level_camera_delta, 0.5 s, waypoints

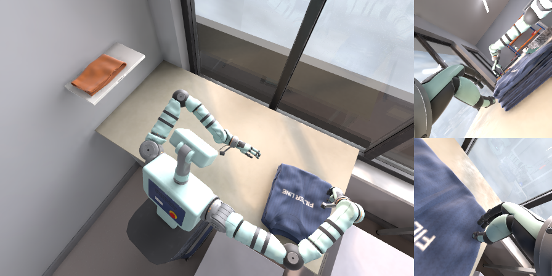R 558 1047 205, 0 100 -1, 42 1 91, 18, tips 13 24 105, 18 54 105, 4 55 105. L 214 1015 407, 66 67 -34, -60 74 30, 31, tips 13 -17 105, 17 -61 105, 3 -61 105. Base. Camera 1151, -3 89 46, 100 3 0

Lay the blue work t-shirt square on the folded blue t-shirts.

R500518500500501500501t500500499i500500500m499500500 L500500500500500500499t500500500i500500500m500500500 B500500500
